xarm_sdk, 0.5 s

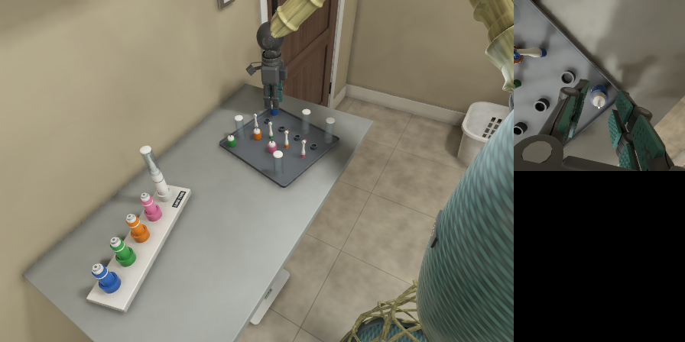R 734 -504 61, 0 0 -100, 19 -98 0, 39. Base. Camera 290 367 724, 37 -59 -72, -88 -46 -7
arm.set_servo_cartesian([733.9, -503.7, 61.0, -179.8, 0.1, 11.2])
arm.set_gripper_position(295)
base.move(0.0, 0.0, 0.0)

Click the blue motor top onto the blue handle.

arm.set_servo_cartesian([733.5, -504.4, 37.7, -179.8, 0.0, 11.1])
